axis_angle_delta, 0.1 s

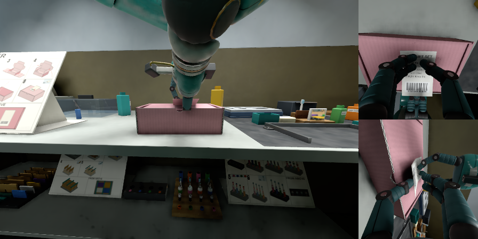R 531 -19 110, 92 0 -39, 39 0 92, 15, tips 0 -17 146, 12 15 146, -12 15 147. L 616 -17 94, 2 0 -100, 1 -100 0, 6, tips 0 12 145, 12 -11 146, -12 -11 146. Base. Head 0 12. Camera 181 0 112, 98 0 -20, 0 -100 0

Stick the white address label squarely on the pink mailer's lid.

right position: -0.3 0.0 0.0; rotation: 0.04 0.89 0.45 0.2; gripper: 1.3; thumb: 0.0 0.3 -0.1; index: 0.0 -0.1 0.0; middle: 0.0 0.0 0.0
left position: 0.0 0.0 -1.3; rotation: 0.61 0.79 0.00 0.6; gripper: 1.6; thumb: 0.0 0.7 0.3; index: 0.0 -0.4 0.1; middle: 0.0 -0.2 0.2
base: 0.0 0.0 0.0
head: 0.2 0.0
